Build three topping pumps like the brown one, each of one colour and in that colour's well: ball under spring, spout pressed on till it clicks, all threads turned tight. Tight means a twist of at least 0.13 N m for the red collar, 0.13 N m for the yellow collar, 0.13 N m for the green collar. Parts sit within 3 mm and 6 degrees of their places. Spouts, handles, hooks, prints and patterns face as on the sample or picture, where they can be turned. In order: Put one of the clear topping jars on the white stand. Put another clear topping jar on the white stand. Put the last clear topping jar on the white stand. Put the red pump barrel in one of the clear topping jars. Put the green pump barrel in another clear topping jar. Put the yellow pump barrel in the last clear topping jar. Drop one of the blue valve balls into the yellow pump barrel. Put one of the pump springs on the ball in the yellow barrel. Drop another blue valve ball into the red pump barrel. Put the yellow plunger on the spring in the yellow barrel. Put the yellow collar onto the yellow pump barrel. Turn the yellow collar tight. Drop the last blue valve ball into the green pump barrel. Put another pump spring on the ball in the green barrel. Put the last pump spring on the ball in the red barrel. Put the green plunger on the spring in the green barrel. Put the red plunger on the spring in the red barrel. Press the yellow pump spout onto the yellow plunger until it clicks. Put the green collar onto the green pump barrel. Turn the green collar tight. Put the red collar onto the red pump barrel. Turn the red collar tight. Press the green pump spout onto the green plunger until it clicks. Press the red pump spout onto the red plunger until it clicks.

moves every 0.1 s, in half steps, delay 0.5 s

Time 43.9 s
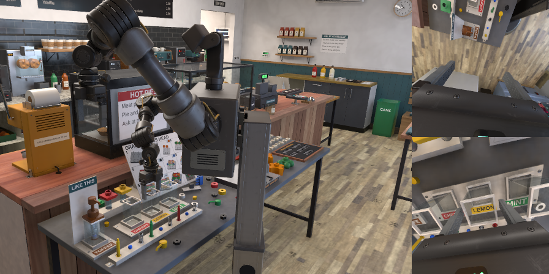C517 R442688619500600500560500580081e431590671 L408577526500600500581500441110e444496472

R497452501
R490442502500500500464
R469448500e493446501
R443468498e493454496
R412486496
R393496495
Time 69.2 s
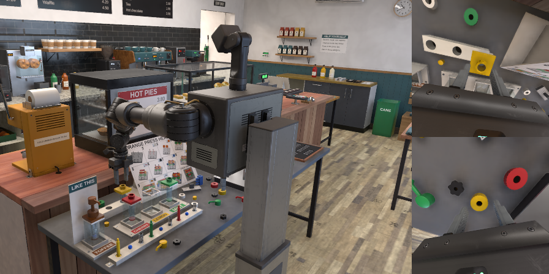C517 R530706685500600500494500600058e570592703 L404679634500600500560500580046e419580581

L504524502
L503528504
L501528503
L502522501
L500512500
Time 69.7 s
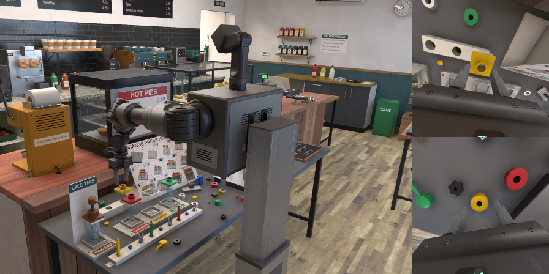C517 R530706685500600500494500600058e570592703 L404680634500600500560500580046e419580581

hold
hold
L499500497501500498478
hold
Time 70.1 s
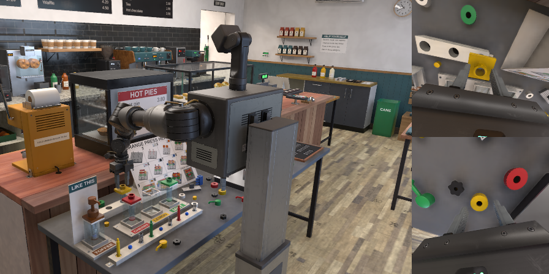C517 R530706685500600500494500600058e570592703 L404686634500600500561500579046e422585583

hold
hold
hold
hold
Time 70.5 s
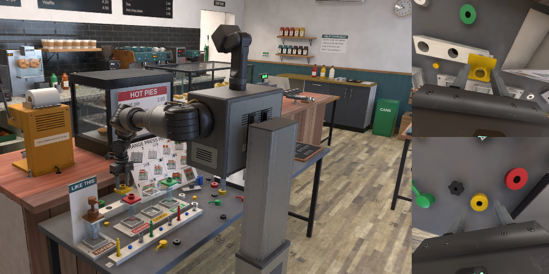C517 R530706685500600500494500600058e570592703 L404686634500600500561500579046e423586583

L502496501
L500486500
L500472500
L500452500
L503434499
L509424496
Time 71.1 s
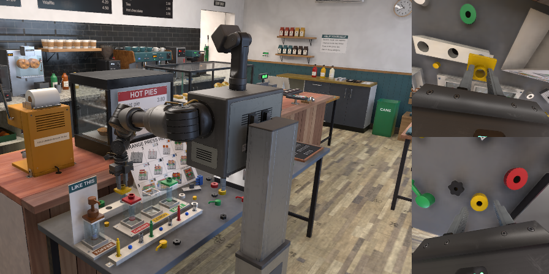C517 R530706685500600500494500600058e570592703 L404687634501600500561500579029e422586583

L518420491500500500500
L540418482
L561416473
L575418466
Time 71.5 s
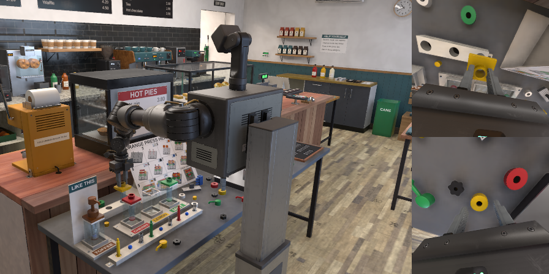C517 R530706685500600500494500600058e570592703 L404682634500600500561500579029e420582582

L581424465
L591440461
L601460459
L602486458e503480499
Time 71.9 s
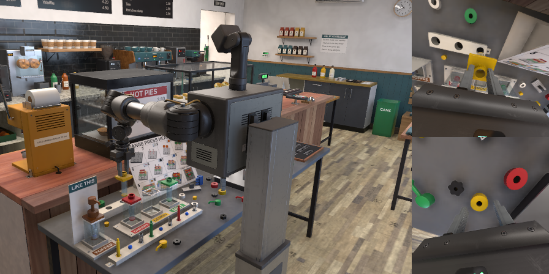C517 R530706685500600500494500600058e570592703 L408667633500600500561500579029e415570577

L593510462e509490509
L571540471
L543562481
L518570491
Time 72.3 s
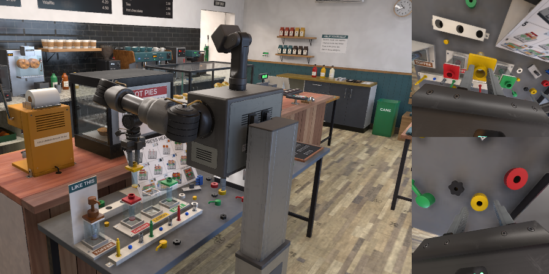C517 R530706685500600500494500600058e570592703 L425652625500600501561500579029e410558571

L504564497
L501548498
L501532498
L501518498e496524498
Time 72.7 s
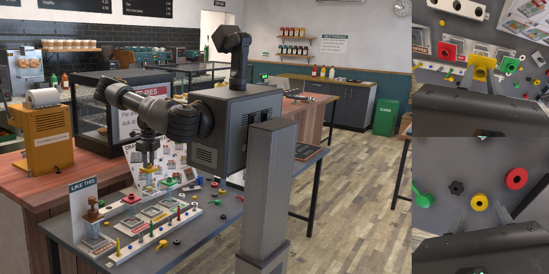C517 R531706685500600500494500600058e570592703 L440653619500600501561500579029e411557572

L500510500
L500506500
hold
L500502500
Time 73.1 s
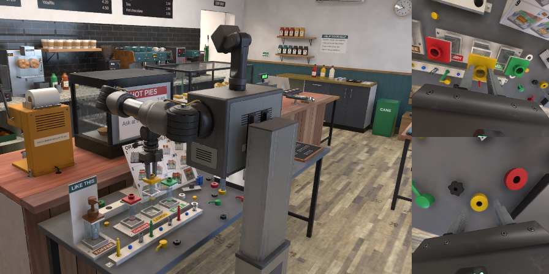C517 R530706685500600500494500600058e570592703 L442666618500600500561500579029e412568574

hold
hold
hold
hold
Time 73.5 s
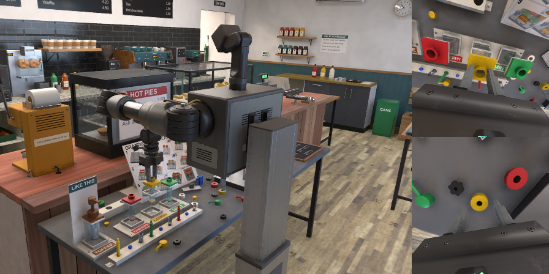C517 R531706685500600500494500600058e570592703 L443668618500600500561500579029e412570574

L498510499
L498520499500498500500
L498532499
L497538501
L498536499
L498526499
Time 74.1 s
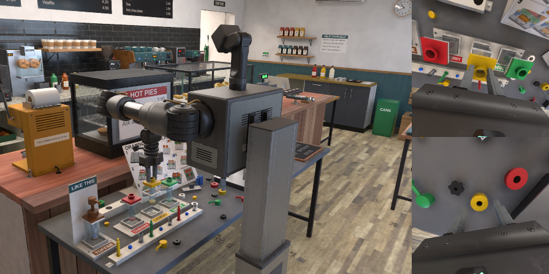C517 R530706685500600500494500600058e570592703 L443668618500600500561500579029e412571574

L500518500
L500514500
L500508500
hold
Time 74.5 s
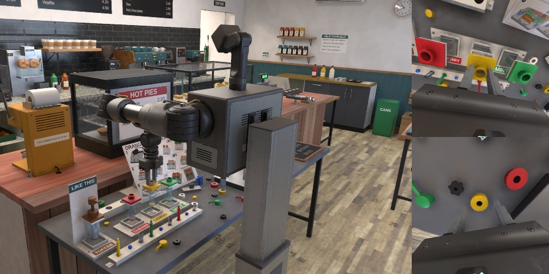C517 R530706685500600500494500600058e570592703 L442674618500600500560500580029e412574574

hold
L500502500500498500514
hold
hold
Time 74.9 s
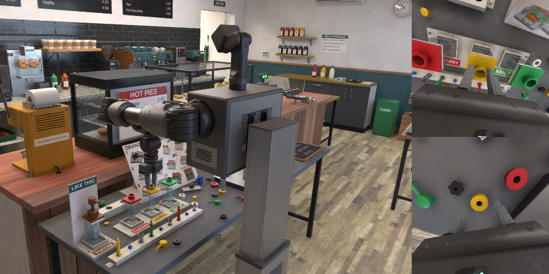C517 R530706685500600500494500600058e570592703 L442678618500600500560500580029e413578575

hold
hold
hold
hold
L501486498
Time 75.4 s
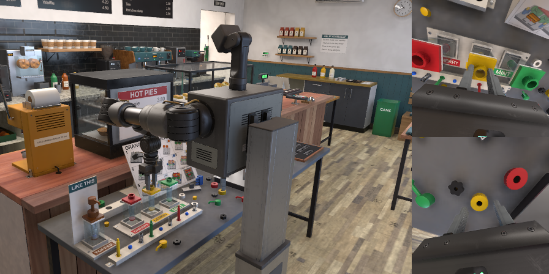C517 R531706685500600500494500600058e570592703 L442679618500600500560500580037e413578575

L501472498500500500489
L503456490500502500500
L509452478500506500500
L520470452500514500500
L530498428500524500500e483490480
L536532411500532500500e484516478
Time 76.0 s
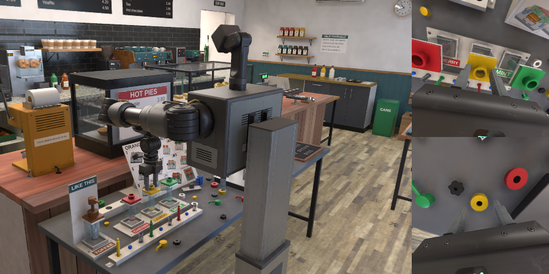C517 R530706685500600500494500600058e570592703 L442678618500600500560500580043e413578575

L538554407500534500500
L536574411500534500500
L533582418500534500500
L532586424500534500500
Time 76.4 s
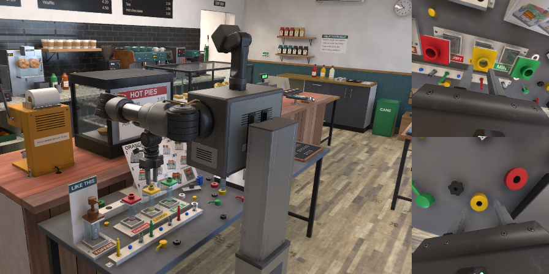C517 R531706685500600500494500600058e570592703 L444670614500600500563500578032e410572572

L529582430500530500500
L522570444500526500500
L515558461500520500500
L507542481500512500500
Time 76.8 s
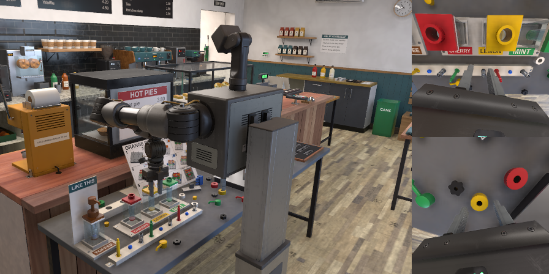C517 R531706685500600500494500600058e571592703 L451679597500600501578500563032e407578568

L505528491
L500516500500502500500
L500510500
L502506501
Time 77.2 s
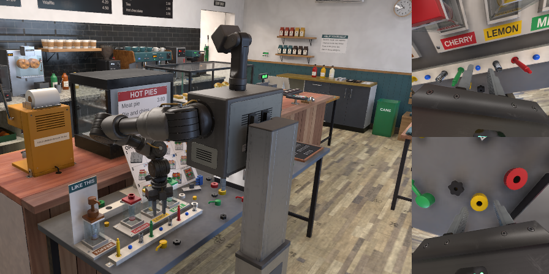C517 R530706685500600500494500600058e571592703 L456695584500600501589500545032e408593564

hold
L500502500
hold
hold
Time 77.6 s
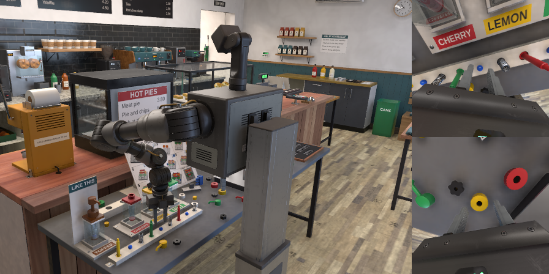C517 R530706685500600500494500600058e571592703 L457701581500600500592500540032e408598563

hold
L503504495
L505510489e500516491
L506520488e501532480
L504526493e503534481
L500528496e505528487
L499524497e505520494
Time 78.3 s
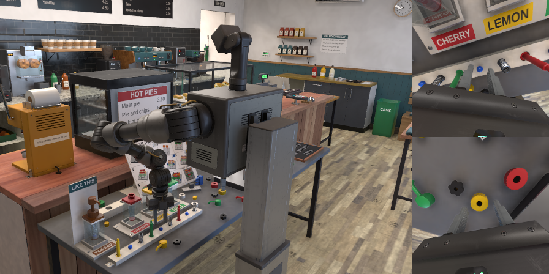C517 R530706685500600500494500600058e570592703 L457702581500600500592500540032e409599562

Le502508496
hold
L500500500
L500500500500500500481
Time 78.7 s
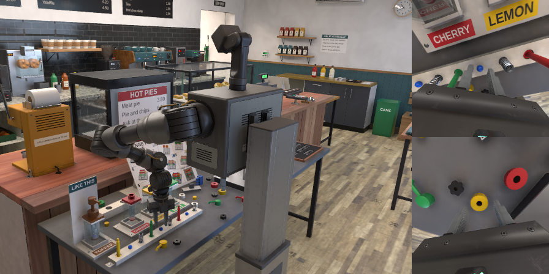C517 R531706685500600500494500600058e570592703 L458705580500600500592500540032e409604560

hold
L500500500
hold
hold
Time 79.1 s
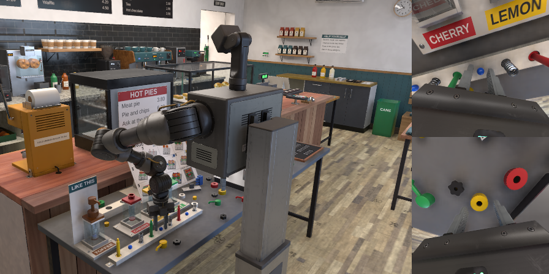C517 R530706685500600500494500600058e570592703 L458709579500600500592500540032e409606559

hold
L501498498
L500488500
L499474502
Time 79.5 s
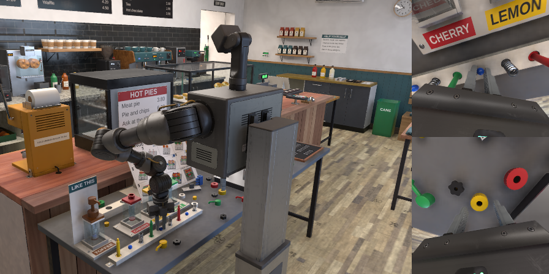C517 R530706685500600500494500600058e570592703 L458709579500600500592500540016e409606559

L496454512
L491436522
L483420543
L475414557
L473414567
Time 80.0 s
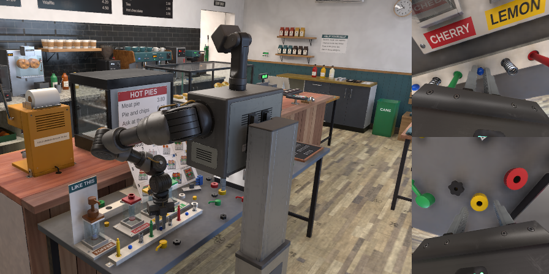C517 R530706685500600500494500600058e570592703 L458707579500600500592500540015e409606559

L474414570
L472414569
L475418563
L477432554
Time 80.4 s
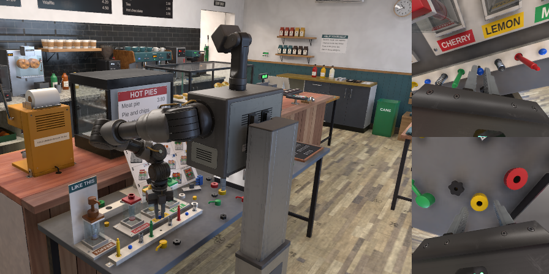C517 R530706685500600500494500600058e570592703 L456695585500600501592500540015e407597562

L482450545
L482470545
L478482552
L477492558
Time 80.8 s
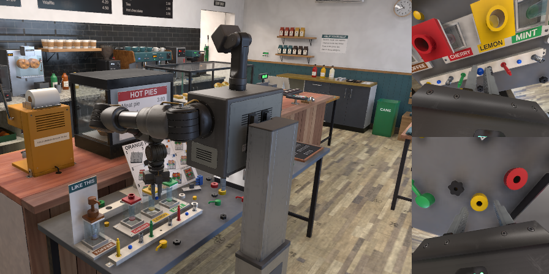C517 R530706685500600500494500600058e570592703 L450678598500600500592500540015e407582566

L478498556e519490525
L483504543
L487510525
L495512511
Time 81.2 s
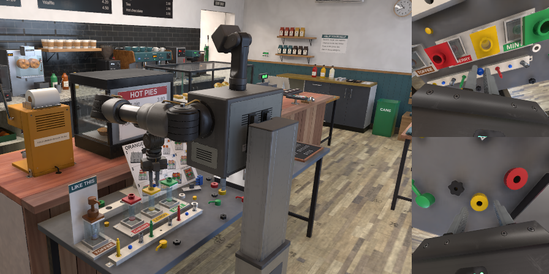C517 R530706685500600500494500600058e570592703 L447669607500600500592500540015e408573569

L498512504500500500500
L499508502
hold
L500502500
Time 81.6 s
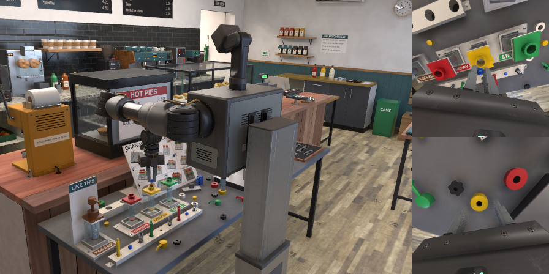C517 R531706685500600500494500600058e570592703 L443669617500600500592500540015e411571573

hold
hold
hold
L500506500
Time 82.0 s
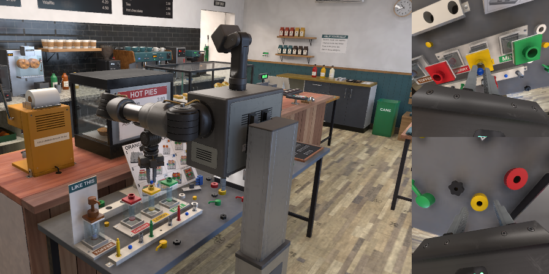C517 R530706685500600500494500600058e570592703 L442671618500600500592500540015e412573574

L499514502
L499520502
L499516502
L500510500
hold
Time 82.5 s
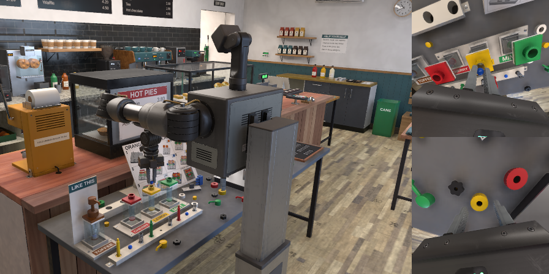C517 R530706685500600500494500600058e570592703 L442671618500600500592500540015e412573574

hold
hold
L500500500500498500514
hold
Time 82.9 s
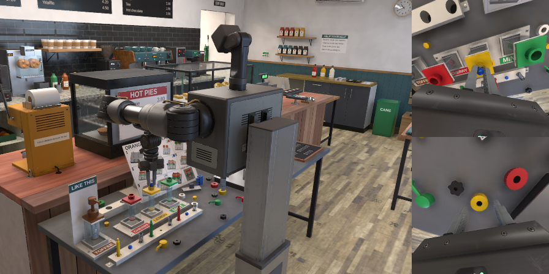C517 R530706685500600500494500600058e570592703 L442674619500600500592500540015e412575574

hold
hold
hold
hold
hold
